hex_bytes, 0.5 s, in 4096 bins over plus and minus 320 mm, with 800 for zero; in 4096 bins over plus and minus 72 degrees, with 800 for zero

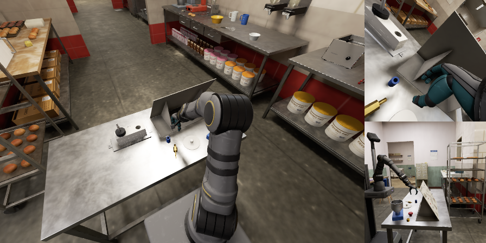R -31 623 558, 0 100 0, -46 1 89, 42, tips 13 12 104, 20 67 105, 5 67 105. Base. Head -28 46. Camera 1551, 0 72 69, 100 0 0

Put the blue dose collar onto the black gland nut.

8F784C956801801711784800800800800800800800800800800800800800800
